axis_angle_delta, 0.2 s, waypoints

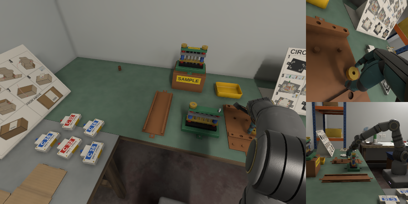R 487 -163 820, 0 0 -100, 56 -83 0, 26, tips 12 13 104, 13 66 106, 5 37 62. Base. Camera 20 178 1346, 71 17 -69, 23 -97 0

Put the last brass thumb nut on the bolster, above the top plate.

position: 0.0 0.0 0.0; gripper: 1.9; thumb: 0.0 0.5 0.1; index: 0.0 -0.5 0.0; middle: 0.0 0.0 0.0
base: 0.0 0.0 0.0
